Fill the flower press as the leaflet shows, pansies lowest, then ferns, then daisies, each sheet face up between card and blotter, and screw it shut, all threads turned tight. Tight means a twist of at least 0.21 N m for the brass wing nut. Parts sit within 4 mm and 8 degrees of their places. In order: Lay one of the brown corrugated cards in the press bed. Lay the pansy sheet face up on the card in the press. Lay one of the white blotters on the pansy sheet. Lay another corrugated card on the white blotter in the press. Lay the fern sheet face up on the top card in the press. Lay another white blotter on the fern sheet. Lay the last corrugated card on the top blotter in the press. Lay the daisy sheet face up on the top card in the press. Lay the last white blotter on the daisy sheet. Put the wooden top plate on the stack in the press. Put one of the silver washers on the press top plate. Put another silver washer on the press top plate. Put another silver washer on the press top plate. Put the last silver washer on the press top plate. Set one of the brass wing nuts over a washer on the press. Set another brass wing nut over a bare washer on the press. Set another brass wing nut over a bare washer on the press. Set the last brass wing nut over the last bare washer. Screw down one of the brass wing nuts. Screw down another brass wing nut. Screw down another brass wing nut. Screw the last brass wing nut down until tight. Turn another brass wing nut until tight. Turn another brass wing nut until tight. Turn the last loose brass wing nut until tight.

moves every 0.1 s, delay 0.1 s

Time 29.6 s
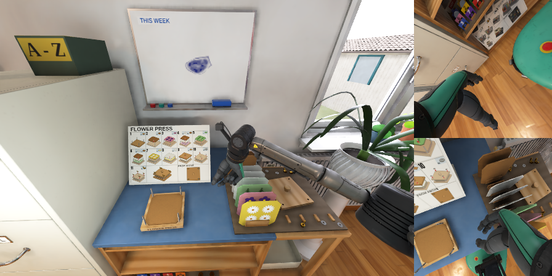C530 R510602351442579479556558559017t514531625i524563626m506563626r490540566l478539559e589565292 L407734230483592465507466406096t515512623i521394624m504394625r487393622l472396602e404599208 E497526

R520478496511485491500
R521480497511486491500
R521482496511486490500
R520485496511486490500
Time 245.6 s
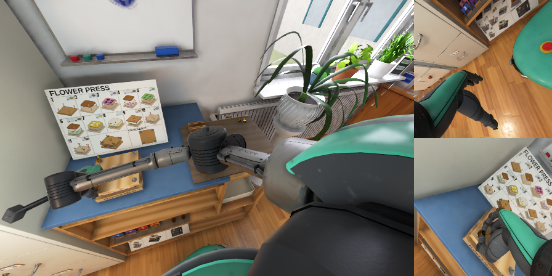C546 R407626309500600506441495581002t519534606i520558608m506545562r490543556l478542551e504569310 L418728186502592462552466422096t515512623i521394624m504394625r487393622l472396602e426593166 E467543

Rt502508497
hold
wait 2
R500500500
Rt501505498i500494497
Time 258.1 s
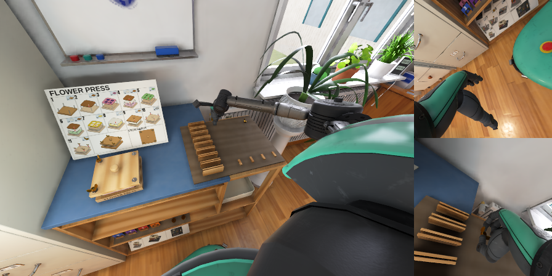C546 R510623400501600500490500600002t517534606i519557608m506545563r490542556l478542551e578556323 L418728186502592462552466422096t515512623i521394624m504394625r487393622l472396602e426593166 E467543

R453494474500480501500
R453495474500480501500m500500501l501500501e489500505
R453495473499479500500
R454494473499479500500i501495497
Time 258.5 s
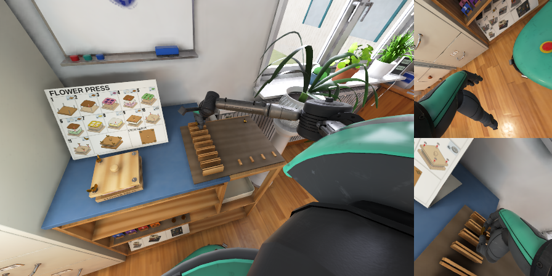C546 R490621389500600500462500593002t517534606i519557608m506545563r490543556l478542551e575557325 L418728186502592461552466422096t515512623i521394624m504394625r487393622l472396602e426593166 E467543

R454494473499480500500t501503499
R454494474500480501500
R454494474500480501500
R454495474500480500500
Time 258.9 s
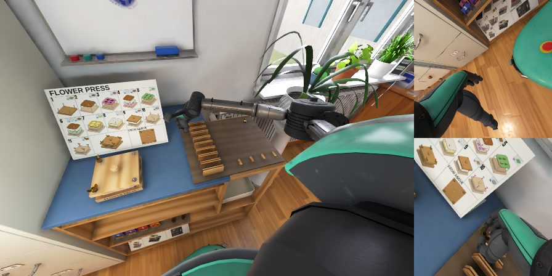C546 R472619378500600500437500578002t518534606i519557608m506545563r490543556l478542551e567558327 L418728186502592461552466422096t515512623i521394624m504394625r487393622l472396602e426593166 E467543

R453494473499480500500e472500506
R453494473499479500500e470499505
R454494474500479501500e469500504
R454494473500480501500e467501502
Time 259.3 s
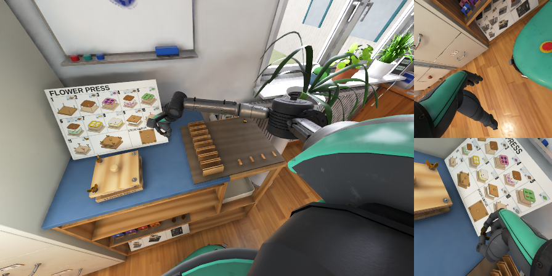C546 R453616367501600500417501556002t518534606i519557608m506545563r490543556l478542551e556559329 L418728186502592461552466422096t515512623i521394624m504394625r487393622l472396602e426593166 E467543

R454495473500480500500
R453495473500480500500
R456499474499480500500t501504498
R467510480499485501500t501505498i501494497m500500499
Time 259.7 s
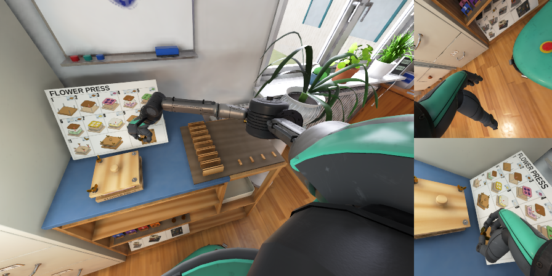C546 R434615356501600500405501531002t518534606i519557608m506545563r490543556l478542551e541560329 L418728186502592461552466422096t515512623i521394624m504394625r487393622l472396602e426593166 E467543

R480521488500491501500t501506497i501493496
R492519494t500507497i501492496l500500499
Rt501508496i502491495
R500500500500500500500t501507497i502492496
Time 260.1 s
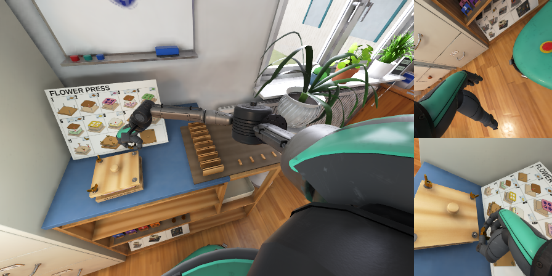C546 R426621351500600500402500520002t518534606i518557608m506545563r490543556l478542551e531563327 L418728186502592461552466422096t515512623i521394624m504394625r487393622l472396602e427593166 E467543

Rt501504498i501495497r500501499
Rt500503499i499496497r500501500
Rm500500501l500500501
Rr500500501
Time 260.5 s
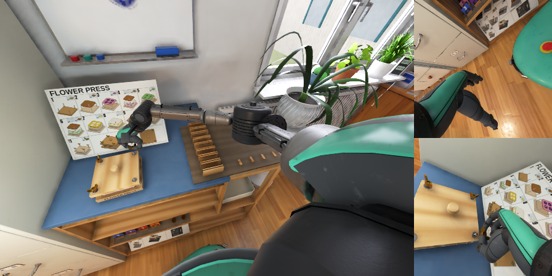C546 R426621351501600500402501519002t518534606i518557608m506545563r490543556l478542550e531563327 L418728186502592461552466422096t515512623i521394624m504394625r487393622l472396602e427593166 E467543

hold
hold
R500500500501500501500
R500500499501500502500
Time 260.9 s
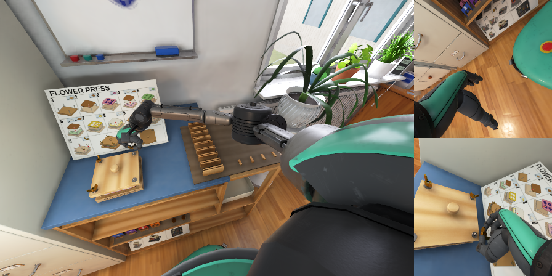C546 R426621351500600500402500519002t518534606i518557608m506545563r490543557l478542551e531563327 L418728186502592461552466422096t515512623i521394624m504394625r487393622l472396602e427593166 E467543

R500501499502500502500
R500500499502500502500
R500500499
R500500499501500502500
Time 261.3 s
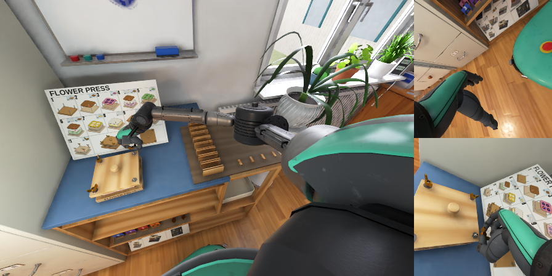C546 R426621351498600502402497519002t518534606i518557608m506545563r490543557l478542551e532563327 L418728186502592461552466422096t515512623i521394624m504394625r487393622l472396602e427593166 E467543

R500501499502500502500
R500501498502500502500
hold
R500500498501500502500
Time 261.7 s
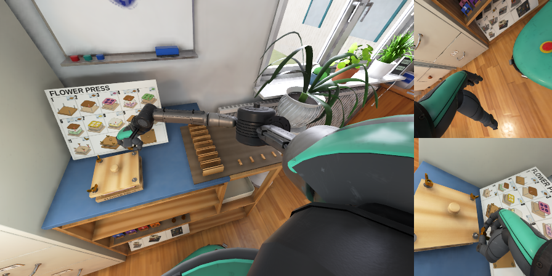C546 R426621351495600505402494519002t518534606i518557608m506545563r490543557l478542551e534564327 L418728186502592461552466422096t515512623i521394624m504394625r487393622l472396602e427593166 E467543

R500500499502500502500
R500500499502500502500
R500500499502500502500
R500500499
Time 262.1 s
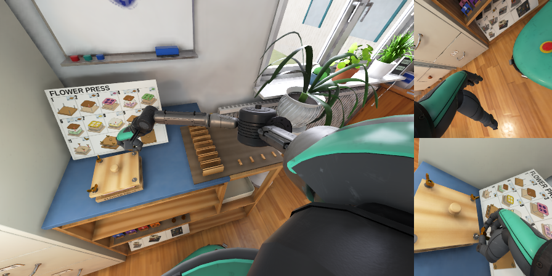C546 R426621350492599507402491519002t518534606i518557608m506545563r490543557l478542551e535565327 L418728186502592461552466422096t515512623i521394624m504394625r487393622l472396602e427593166 E467543

R500501499501500502500
R499501499501500502500
R500503499
R500504499
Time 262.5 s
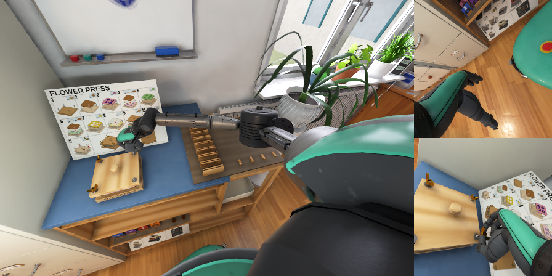C546 R425622350490599508403489519002t518534606i518557608m506545563r490543557l478542551e536565327 L418728186502592461552466422096t515512623i521394624m504394625r487393622l472396602e427593166 E467543

R500506499
R500506500
R500505500
R500505500e499499501
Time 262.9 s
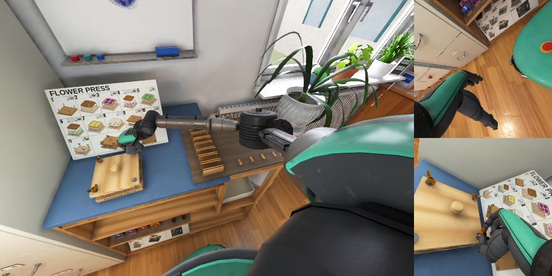C546 R425624350490599508402489519002t518534606i518557608m506545563r490543557l478542551e536566326 L418728186502592461552466422096t515512623i521394624m504394625r487393622l472396602e427593166 E467543

R500506500
R500507500l501500500
R501508500t501504499i501494498
R500500500t501505498i501493497r500500499
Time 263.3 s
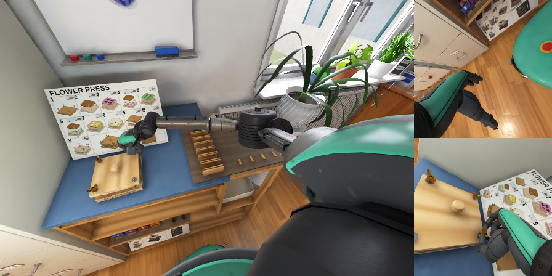C546 R425625350490599509403488519002t517534606i519557607m506545563r490543557l478542551e536566326 L418728186502592462552466422096t515512623i521394624m504394625r487393622l472396602e426593166 E467543

Rt501506498m500500499
hold
hold
hold
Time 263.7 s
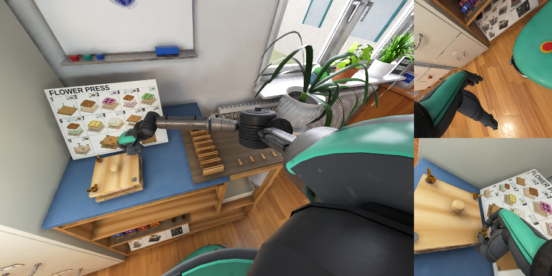C546 R425625350490599508402489519002t518534606i519556607m506545563r490543556l478542551e536566326 L418728186502592461552466422096t515512623i521394624m504394625r487393622l472396602e426593166 E467543

hold
Rt500505498l500500499
Rt500503499i501496498
R500500499
Rm500500501l500500501
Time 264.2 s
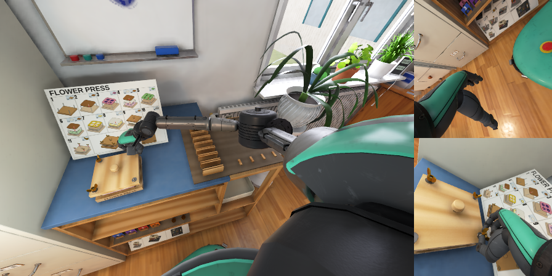C546 R425625350490599508403488519002t518534606i519556607m506545562r490543556l478542551e536566326 L418728186502592461552466422096t515512623i521394624m504394625r487393622l472396602e426593166 E467543

R501500498
hold
R500499498
hold
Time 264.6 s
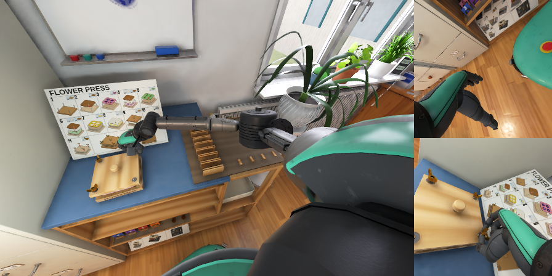C546 R425625349490599508402488519002t518534607i519557608m506545563r490543556l478542551e536566326 L418728186502592461552466422096t515512623i521394624m504394625r487393622l472396602e426593166 E467543

Rr500500501l501500500
Rt500505498i501495497
Rt500506497i501494496r499500500
Rt500507497i501493496r500500499
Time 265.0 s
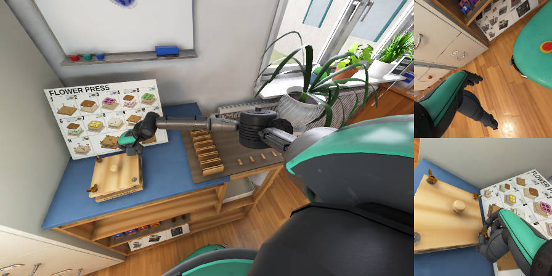C546 R425625349490599508402489519002t518534607i519557608m506545563r490543557l478542551e536566326 L418728186502592461552466422096t515512623i521394624m504394625r487393622l472396602e426593166 E467543

Rt501508496i501492495m500500499
R500499498i502491495
R501499497t502509496
Ri502490495
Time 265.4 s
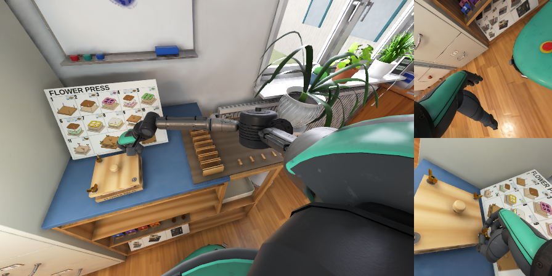C546 R425625349490599508402489519002t517534606i519557608m506545563r490543556l478542551e536566326 L418728186502592461552466422096t515512623i521394624m504394625r487393622l472396602e426593166 E467543

R500499499501500500500t501508497i501494497
Rt500502499i500499500
R500500500t500502499
Rt499500502i499500503m500499512r500497510l501497508
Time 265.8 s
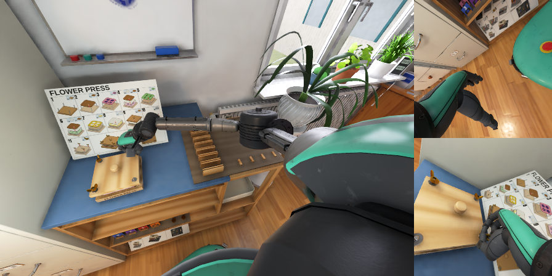C546 R425625348490599509403488519000t518540604i520551605m506545562r490543556l478542551e536566326 L418728186502592462552466422096t515512623i521394624m504394625r487393622l472396602e426593166 E467543

Rt499502502
Rt499503502
Rt500501499i500499499
Rt501505497i501495497m499500500r500501499l500501500
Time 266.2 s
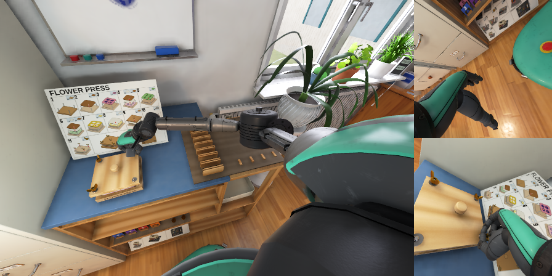C546 R425624348490599509403488519000t517540607i519552609m507543573r490540565l479539559e536566326 L418728186502592462552466422096t515512623i521394624m504394625r487393622l472396602e426593166 E467543

R500500500t501503498i501497498m500500497r500500497l500500498
R500500500t500502499m500500498r500500498
Rt500498500i499503500
R500499500t499491501i498514501m500500502r500500501l500500501
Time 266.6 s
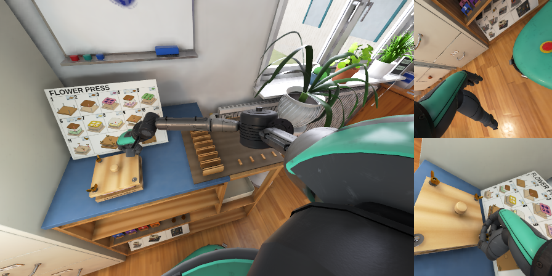C546 R425624348490599509402488519000t517540606i520551608m506543571r490540564l479539558e537566326 L418728186502592461552466422096t515512623i521394624m504394625r487393622l472396602e426593166 E467543

R500498500t499482501i497520500r500500502
R500498499i498518500m500500502l500500502
R500498499t500488499i499511499m500500502r500500502
R500498499
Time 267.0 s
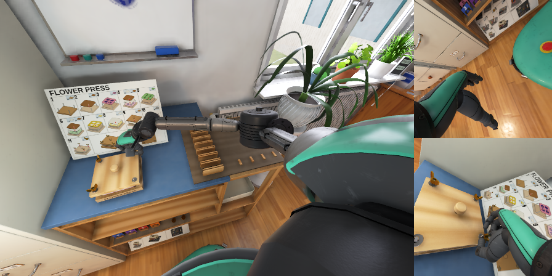C546 R425624348490599509402488519017t516525607i517569608m506543573r490540565l479539559e537566326 L418728186502592462552466422096t515512623i521394624m504394625r487393622l472396602e426593166 E467543

R500497499
R500495499
R500492499499500499500
R500490499498500498500
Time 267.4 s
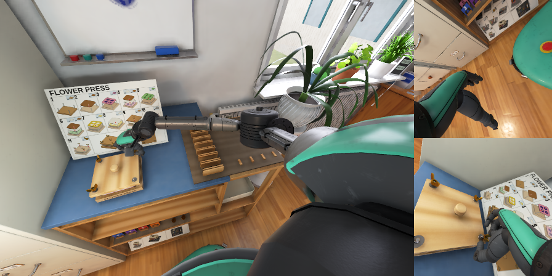C546 R425623347490599509403488519024t517520606i517574607m506543574r490540566l478539559e537566326 L418728186502592461552466422096t515512623i521394624m504394625r487393622l472396602e426593166 E467543

R500489499496500496500
R499488500495500494500
R499488501495499494500
R499490501495499495500
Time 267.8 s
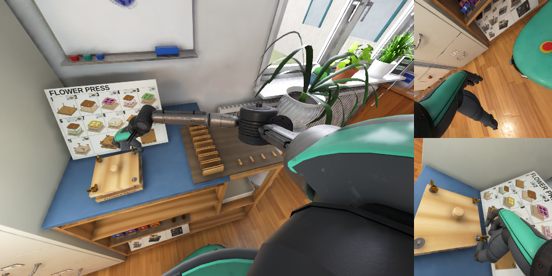C546 R425619347495600504402494519024t517520606i517574607m506543574r490540566l478539559e535563327 L418728186502592461552466422096t515512623i521394624m504394625r487393622l472396602e426593166 E467543

R500493501497500497500
hold
hold
hold
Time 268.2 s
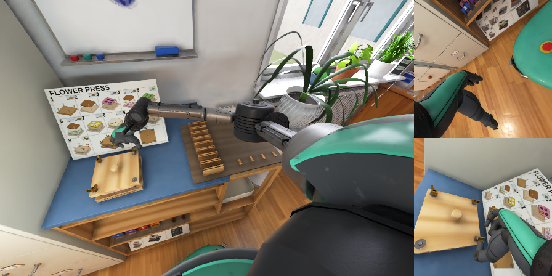C546 R425616347500600500402500519024t517520606i517574607m506543574r490540566l478539559e532561328 L418728186502592461552466422096t515512623i521394624m504394625r487393622l472396602e426593166 E467543

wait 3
R500501503498498500500t500504500i500495500
R500503506496497500500t501510500i501490500
R501504508494497501500t500502500i500499500r500500499
R501504508494497501500t500503499i500497499m500500498r500501498l500501499
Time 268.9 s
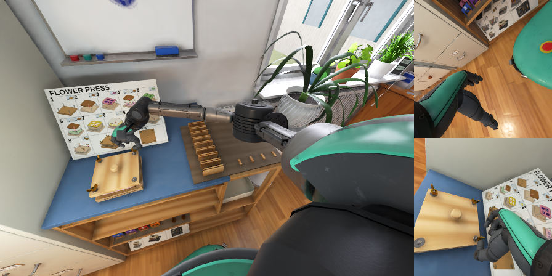C546 R425616348500600498401500517018t517523606i517569608m506543574r490540566l478539559e531562327 L418728186502592462552466422096t515512623i521394624m504394625r487393622l472396602e426593166 E467543

R501505507495497501500t500499500i500496500m500501500r500501500l500501500
R500507505496497501500t500502500i500495500r500500501
R501509504t500503501i500497501m500500501
R500509502t500504500
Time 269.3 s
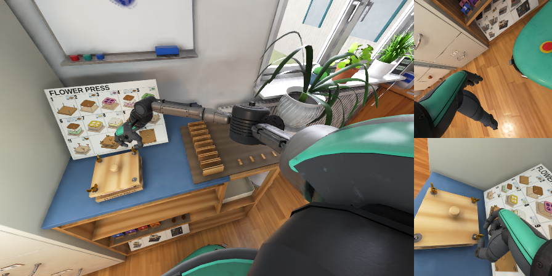C546 R425619351499600490401500513014t517526606i518565608m506544574r490541566l478539559e529563326 L418728186502592461552466422096t515512623i521394624m504394625r487393622l472396602e426593166 E467543

R500509500i500499500
R500508499t501502499i501496499m500500499r500500499
R501506500t501500500i500499500m499500500
Rt500501500i500498499
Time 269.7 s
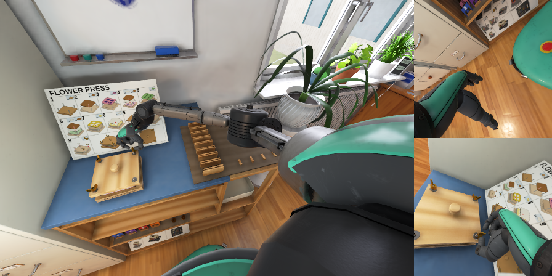C546 R425622351498599490401500512009t517530606i518563608m506543574r490540566l478540559e528564325 L418728186502592461552466422096t515512623i521394624m504394625r487393622l472396602e426593166 E467543

Ri500502500m500500501
Ri500501500r500500501
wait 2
R499499500t500505500i500495500
hold
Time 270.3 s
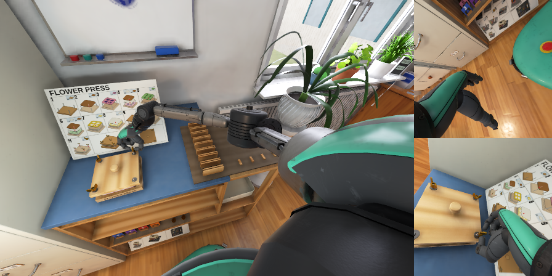C546 R426623351498599490401500512008t517531606i518563608m506543574r490540566l478540559e528565325 L418728186502592461552466422096t515512623i521394624m504394625r487393622l472396602e426593166 E467543

Ri500495500
Ri501495500
Ri501495500
Rt500498500i501495500
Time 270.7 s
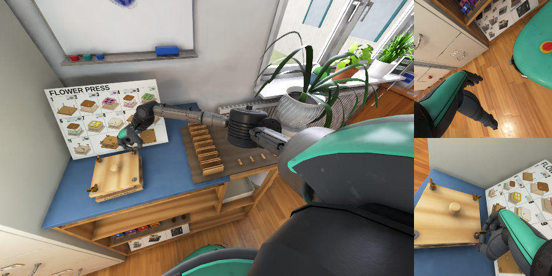C546 R425623351498599490401500512000t518536606i518558608m506543574r490540566l478540559e528565325 L418728186502592461552466422096t515512623i521394624m504394625r487393622l472396602e426593166 E467543

Rt500499499i500498499r500500499
Rt501504498i501496497m500500498r500500498l501500498
R500500500t501508497i501494496m500500497r500500497
Rt501508497i501494497m500500497r500500497l501500497
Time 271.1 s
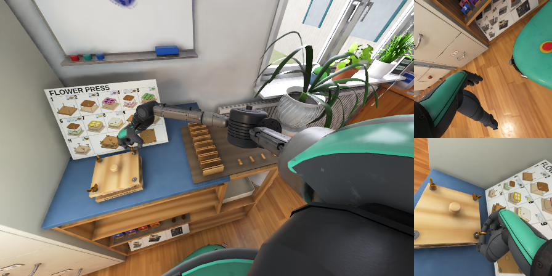C546 R425623351498599490401500512000t518535605i519553607m506543574r490540566l478540559e528565325 L418728186502592461552466422096t515512623i521394624m504394625r487393622l472396602e426593166 E467543

Rm500500497r500500497
Ri501494497m500500497r500500497l500500498
R500498501m500500497r500500497l500500498
R500495502t500506497m500500497r500500497l500500498
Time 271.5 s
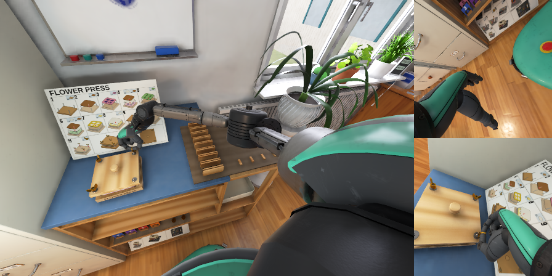C546 R425623351498599490401500512000t518538605i519552607m506544570r490540562l479540556e528565325 L418728186502592462552466422096t515512623i521394624m504394625r487393622l472396602e426593166 E467543

R500491502i501493497m500500497r500500497l500501498
R500488501
R500487500t501507497m500500497r500501498l500501498
R500488500
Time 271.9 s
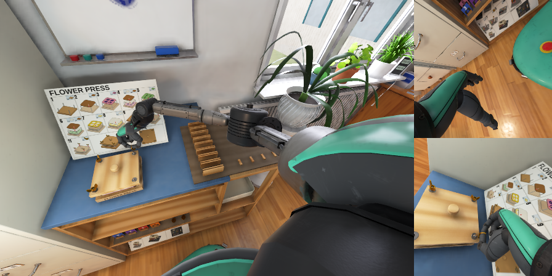C546 R425620352498599490401500512000t518538606i519552607m507544566r491540559l479540553e528563326 L418728186502592461552466422096t515512623i521394624m504394625r487393622l472396602e426593166 E467543

R500492500
Rm500501498r499501499l500501499
hold
hold
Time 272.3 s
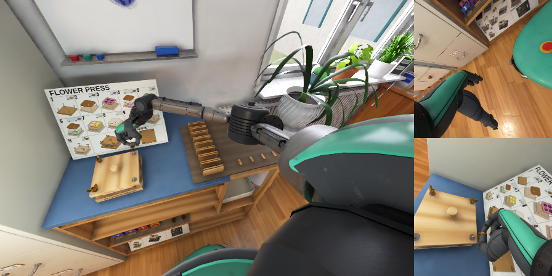C546 R425616352498599490401500512000t518538606i519552608m507544563r490541557l478541552e529562326 L418728186502592461552466422096t515512623i521394624m504394625r487393622l472396602e426593166 E467543

R509495501503500499500r500501499l500500499e512494505
R521492502508500499500e526492509
R533495503513500498500
R539502502516500498500
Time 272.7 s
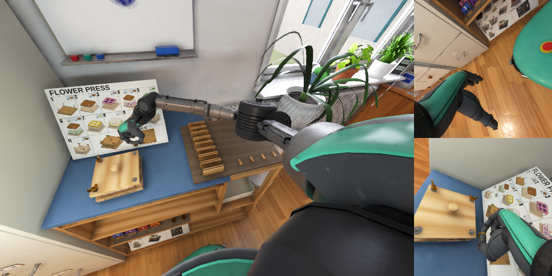C546 R431615353499600497401500512000t518538606i519552608m507545563r490542556l478542551e534561328 L418728186502592461552466422096t515512623i521394624m504394625r487393622l472396602e427593166 E467543

R539508502518500498500
R535512501519499497500
R528515501519499497500
R522518500518500497500
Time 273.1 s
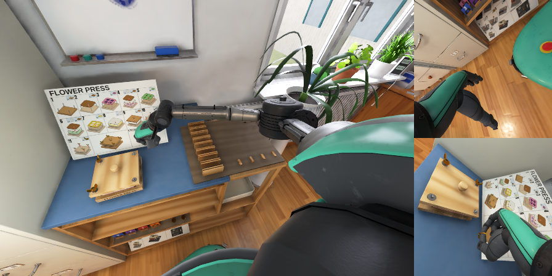C546 R446618354502597523401500512000t518538606i519552608m507545563r490542556l478542551e550560329 L418728186502592462552466422096t515512623i521394624m504394625r487393622l472396602e426593166 E467543

R519521499518500497500
R516523499519500497500
R513526500517500498500
R510528499514500498500
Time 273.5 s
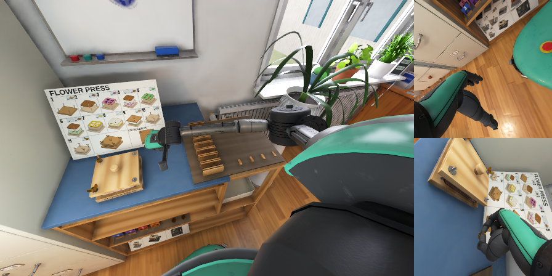C546 R453627355506588547401500512000t518538606i519552608m507545563r490542556l478542551e557564327 L418728186502592461552466422096t515512623i521394624m504394625r487393622l472396602e426593166 E467543

R506525500508499499500
R503521499e498507497
R501511500501500500500
R500504500
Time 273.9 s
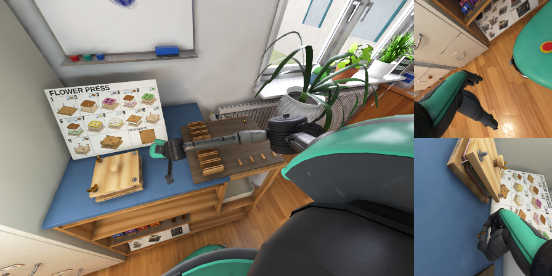C546 R455636355506583555401500512000t518538606i519552608m507545563r490542556l478542551e558569324 L418728186502592461552466422096t515512623i521394624m504394625r487393622l472396602e426593166 E467543

hold
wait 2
R500501500
R500503500
R500504500
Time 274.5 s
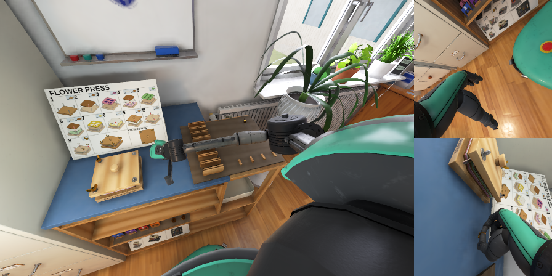C546 R455637355507583555401500512000t518538606i519552608m507545563r490542556l478542551e557569324 L418728186502592461552466422096t515512623i521394624m504394625r487393622l472396602e426593166 E467543

R500503500
R500503500
R500504500
R501504500
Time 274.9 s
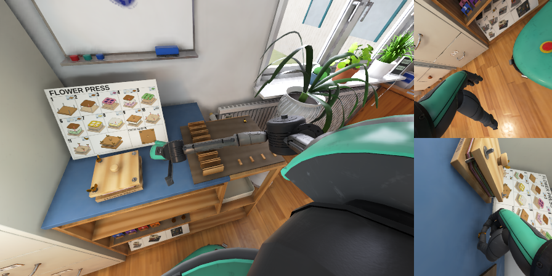C546 R455638356507583555401500512000t518538606i519552608m507545563r490542556l478542551e557570324 L418728186502592461552466422096t515512623i521394624m504394625r487393622l472396602e426593166 E467543

R501504500
R500500500
R500499500t501506497i502493495r500501500
hold
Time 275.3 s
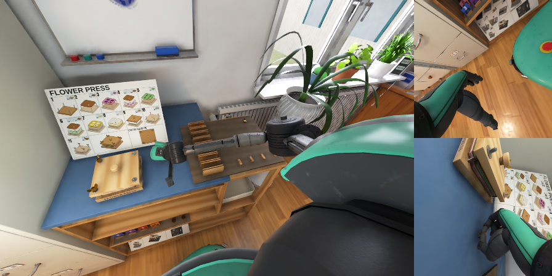C546 R455639356507583555401500512000t517538606i519552608m507545563r490542556l478542551e557571324 L418728186502592462552466422096t515512623i521394624m504394625r487393622l472396602e426593166 E467543

Rt500507497i500492495
hold
hold
Rt502506498i498494496
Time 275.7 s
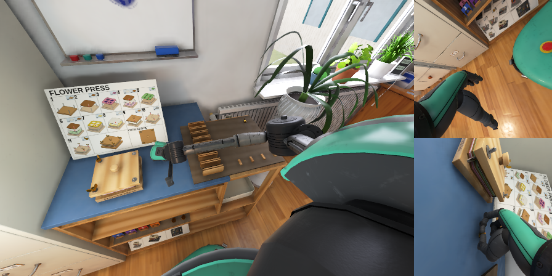C546 R455639355507583555401500512000t517538606i523551607m507545563r490543556l478542551e557570324 L418728186502592461552466422096t515512623i521394624m504394625r487393622l472396602e426593166 E467543

Rt500502499i499498499
Rt500499500i501500500
Rt500498500i501501500
Rt500498500i501502500
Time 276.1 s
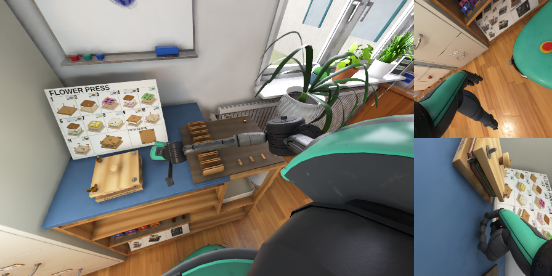C546 R455639355507583555401500512000t517537606i523551608m507545563r490543556l478542551e557570324 L418728186502592461552466422096t515512623i521394624m504394625r487393622l472396602e426593166 E467543

Rt500497500i501503500
Rt500495500i500508500m500499503r500499502l500499502
Rt500490500i498513500m500499507r500497504l500499503
Rt500491501i496513500m500498507r500498506l501497504
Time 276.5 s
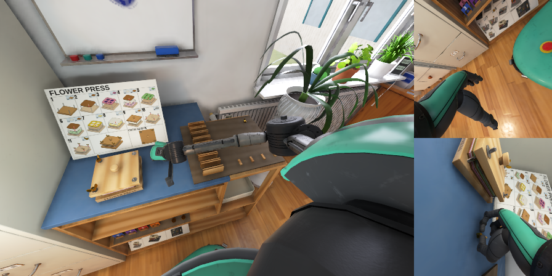C546 R455639355507583555401500512001t517534606i524555608m507544563r490543556l478541551e557570324 L418728186502592461552466422096t515512623i521394624m504394625r487393622l472396602e426593166 E467543

Rt500495500i495508500m500500506r500499504l501499505
Rt501499500i496503500m500500505
Ri497501500r500500502l500500503
Rr500500502l500499502
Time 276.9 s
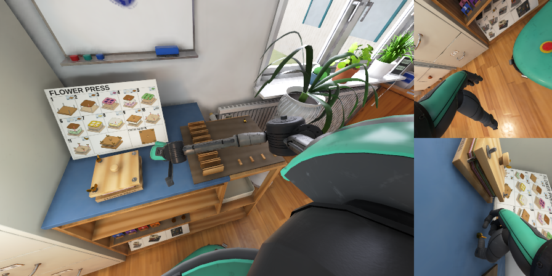C546 R455639355507583555401500512014t517526607i519567608m507543572r490541562l479540557e557570324 L418728186502592461552466422096t515512623i521394624m504394625r487393622l472396602e426593166 E467543

Rr500500502l500500502
Ri499500500r500500502
Rr500500502
R500499500l501500501
Rm500500501
R500499500501500500500
hold
